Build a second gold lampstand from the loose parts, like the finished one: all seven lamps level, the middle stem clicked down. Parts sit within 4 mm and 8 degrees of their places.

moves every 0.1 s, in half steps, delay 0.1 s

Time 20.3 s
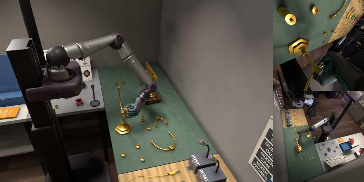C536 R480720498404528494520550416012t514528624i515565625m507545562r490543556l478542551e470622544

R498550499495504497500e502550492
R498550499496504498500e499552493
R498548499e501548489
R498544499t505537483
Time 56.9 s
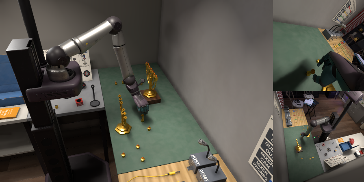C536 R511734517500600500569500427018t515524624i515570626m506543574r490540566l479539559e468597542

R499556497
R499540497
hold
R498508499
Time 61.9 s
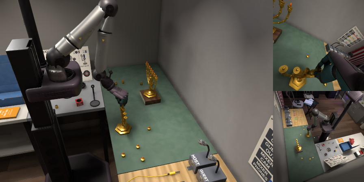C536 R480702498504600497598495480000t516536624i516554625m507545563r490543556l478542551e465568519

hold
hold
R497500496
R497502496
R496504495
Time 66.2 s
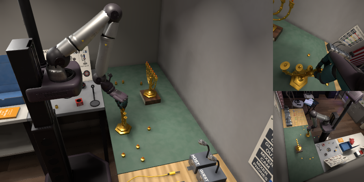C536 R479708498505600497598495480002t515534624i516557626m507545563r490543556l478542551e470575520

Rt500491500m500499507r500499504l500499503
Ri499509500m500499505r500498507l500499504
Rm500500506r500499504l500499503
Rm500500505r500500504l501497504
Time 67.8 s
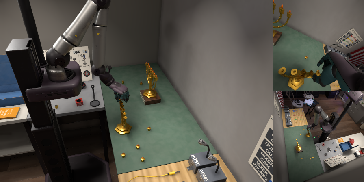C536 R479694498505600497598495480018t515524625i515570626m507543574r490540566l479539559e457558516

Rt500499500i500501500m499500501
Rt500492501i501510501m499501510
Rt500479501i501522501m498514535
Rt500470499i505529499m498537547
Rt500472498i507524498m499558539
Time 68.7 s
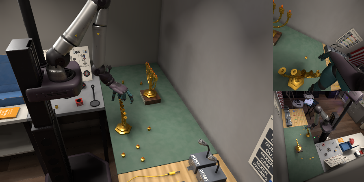C536 R479694498505600497598495480096t515488623i523605624m506604625r490540566l479539559e457558516

Rm500502500
hold
hold
R511500497502504501500t500516501i500490501m500489500
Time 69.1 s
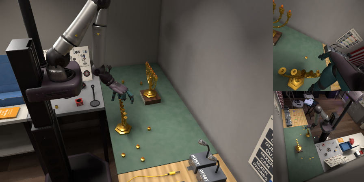C536 R479694498505600497598495480096t515488623i524606624m506607625r490540566l479539559e457558516

R527502496502508501500t500517501i500488501m500488500
R552510495502514501500t500515501i500487500m500488500
R573520495502518501500t500513500i500489500m500488500
R595536495502524501500t500515500i500488500m500488500
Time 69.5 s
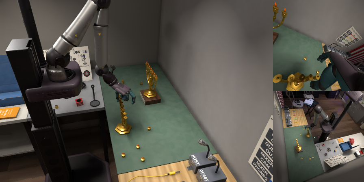C536 R485695498504600497597495475073t515505624i524592625m506594625r490540566l479539559e457558516

R611548494502530501500t500514500i500488500m500488500
R615560494501534503500t500509500i500489500m500488500
R613568495502534501500t500502500i500494500m500489500
R599580495504534502500t500501500i500495500m500495500
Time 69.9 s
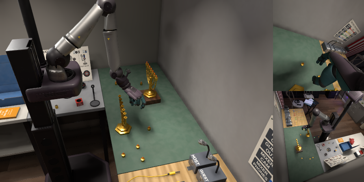C536 R503704497502600498591497458043t515520624i524577625m506578625r490540566l479539559e462566520

R586592495504534502500t500499500i500499500m500500499
R568604494502534501500t500505499i500496499m500499499r500500499l500500499
R550610499502534501500t500502500i500498500m500498500l501500500
R532606499503532499500t500505499i500497500m500497500
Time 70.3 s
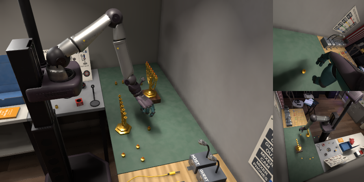C536 R518720496500600499581499441037t515522624i524573625m506575624r490540566l479539559e470583530

R519592498503528499500t500499501i500500501m500498501l500500501
R511570497501522498500t500499500
R505546498501514498500
R503524499t500499500
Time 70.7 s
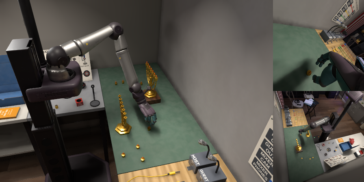C536 R521735496500600500570500429035t515522624i524573626m506572625r490540566l479539560e469605544

Rr500500501
hold
hold
hold
R496510498
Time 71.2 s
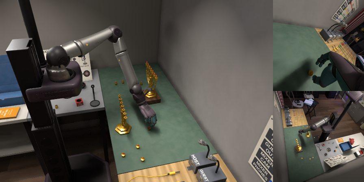C536 R522737496500600501569500428036t515521624i524573626m506572626r490540566l479539560e467611547

R496522498e482546527
R498540499499502502500e470574536
R498550499
R498556499e474588525
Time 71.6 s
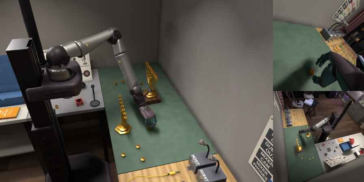C536 R522740496500600500569500428036t515521624i524573626m506572626r490540566l479539560e465616551

R498550499e478576516
R499540497e484556510
R499526497e487536507
R499514497
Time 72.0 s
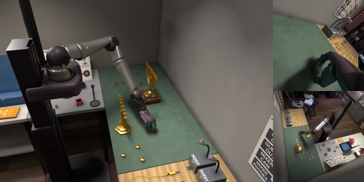C536 R521749496499600500568500427036t515521624i524573626m506572626r490540566l479539560e461629554

hold
hold
Rt500505500i500493500m500495500
hold
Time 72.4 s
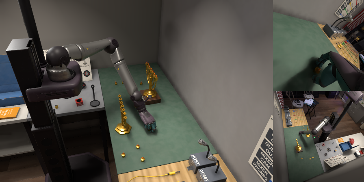C536 R522751496500600500568500427036t515521624i524573626m506572626r490540566l479539560e460632554

Rt500505500i500493499m500494500
Rt500504500i500493499m500494500
Rt500504500i500494500m500494500
Rt500504500m500494500
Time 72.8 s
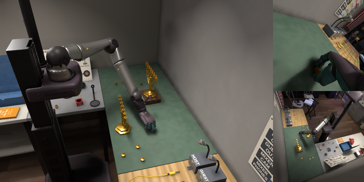C536 R522751496500600500568500427023t515527624i524564625m506565626r490540566l479539560e460632554

Rt500504500i500495500m500494500
Rt500499500i500494500m500494500
Rt500502499i500498499m500498499
Rt501509498i499497499m500498498r500500498l500500499
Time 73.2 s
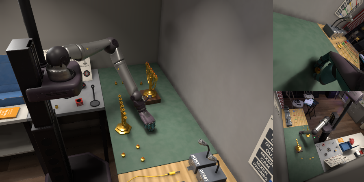C536 R522751496500600500568500427015t515529625i524559626m506559626r490540566l479539560e460632554

Rt502517496i499496498m500496497r500500497l501500497
Rt502518495i499493498m500494497
Rt501514496i499492497m500493497r500500497l501501497
R498492499t501514496i498491497m499492497r500500497l501501497
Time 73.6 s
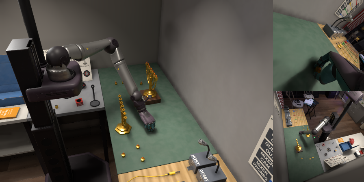C536 R522751496500600500568500427011t516533624i524559626m506558625r491540564l479539558e460632554

R498484499
R498472499r500500497l500500498
R497466496m500493497l500500498
R497460496r499500497l500500498
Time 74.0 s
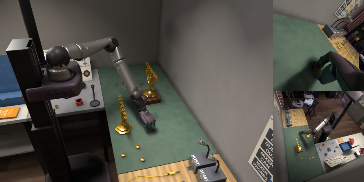C536 R522749497500600500568500427010t516533624i524558625m505557625r491540561l479540555e461629554

R497460496
R499470497t500514495r500501498l500501498
hold
hold
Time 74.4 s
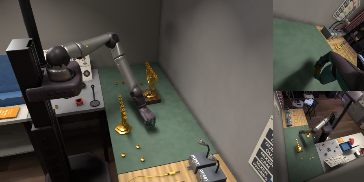C536 R522743497500600500568500427010t516533624i524558625m506557625r490540558l479540552e462622553

Rr499501499l500501499
hold
hold
R496492495r500502499
R492482494500498500500
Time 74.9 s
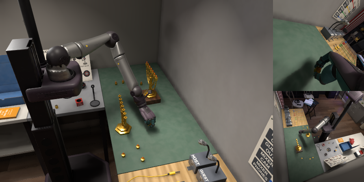C536 R522742497500600500568500427010t515533624i524557625m506557625r490541556l478542551e462622554

R486464488500492500500
R480446485500484500500e577366380
R473426479500474500500
R463414476499464497500
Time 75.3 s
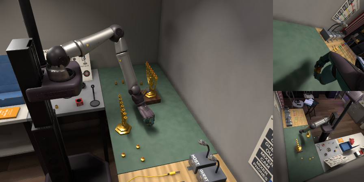C536 R519736495499600499572500431010t515533624i524557625m506557625r490543556l478542551e470609543

R450408470499456497500
R442408468501452498500
R438408464501450498500
R434410462502452496500
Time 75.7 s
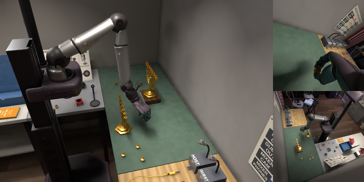C536 R511721489501600498587498451010t515533624i524557625m506557625r490543556l478542551e476587521

R432410461502452496500
R432412458501452498500
R432414458501450498500
R431418455501450498500
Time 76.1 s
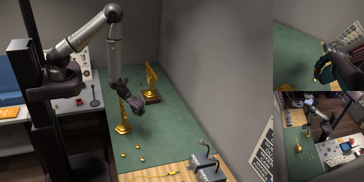C536 R501706483503600498597496477010t515533624i524557625m506557625r490543556l478542551e472570502

R431432455501452498500
R433450456501452498500
R441474461501456498500
R451494468501462498500
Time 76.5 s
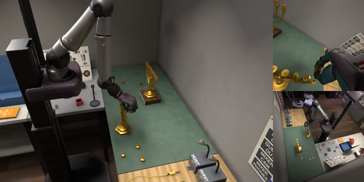C536 R490695476505600500600495505010t515533624i524557625m506557625r490543556l478542551e463559485

R466510478500470500500
R480516487500480500500
R489514495500488500500
hold
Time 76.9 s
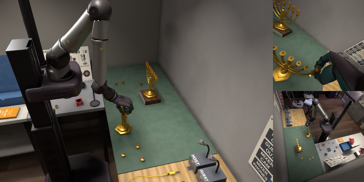C536 R485696473506600501597494522010t515533624i524557625m506557625r490543556l478542551e462559475

hold
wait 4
R500498500
hold
R499498502
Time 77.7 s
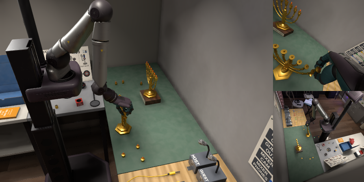C536 R484697472506600501597494523010t515533624i524557625m506557625r490543556l478542551e462560474

hold
hold
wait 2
R498502499
R498504499499500497500
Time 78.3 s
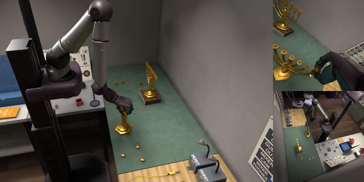C536 R485697473506600501597494523010t515533624i524557625m506557625r490543556l478542551e462560475

R498508499
R498510499
R496512498
R498512499
